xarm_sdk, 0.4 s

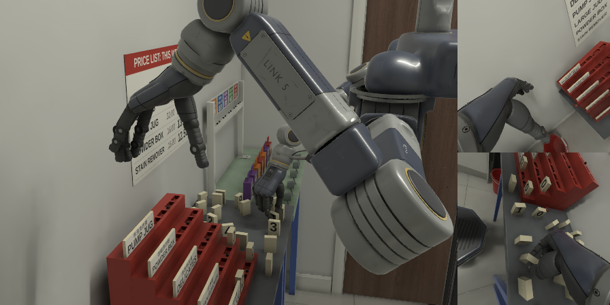R 397 -216 44, -8 -15 -99, 46 87 -17, 4, tips 15 34 124, 16 61 126, 6 43 74, -10 40 66, -21 40 59. L 373 417 412, 0 0 -100, -100 0 0, 96, tips 15 12 123, 21 -106 124, 4 -106 125, -13 -107 122, -28 -104 102. Base. Camera 44 961 610, 37 -88 -30, -92 -39 0
right.set_servo_cartesian([397.0, -216.0, 44.2, -170.1, -0.1, 152.3])
right.set_gripper_position(32)
right.move_thumb(15.1, 33.6, 124.2)
right.move_index(15.9, 61.0, 125.7)
right.move_middle(6.2, 43.4, 74.1)
right.move_ring(-9.8, 40.4, 66.2)
right.move_little(-21.5, 39.5, 59.3)
left.set_servo_cartesian([373.2, 417.3, 411.8, 179.8, -0.1, -89.9])
left.set_gripper_position(850)
left.move_thumb(15.1, 12.0, 123.1)
left.move_index(21.1, -105.7, 124.2)
left.move_middle(4.0, -106.2, 125.3)
left.move_ring(-12.5, -106.9, 121.5)
left.move_little(-28.1, -104.4, 102.2)
base.move(0.0, 0.0, 0.0)

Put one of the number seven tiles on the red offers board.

right.set_servo_cartesian([397.0, -216.0, 48.4, -170.1, -0.1, 152.2])
right.set_gripper_position(0)
right.move_thumb(16.1, 40.4, 122.5)
right.move_index(16.8, 54.4, 123.8)
right.move_middle(6.2, 43.4, 71.6)
right.move_ring(-9.8, 40.4, 63.7)
right.move_little(-20.5, 39.5, 56.3)
left.set_servo_cartesian([373.2, 417.4, 411.5, 179.9, -0.1, -89.9])
base.move(0.0, -0.1, 0.0)
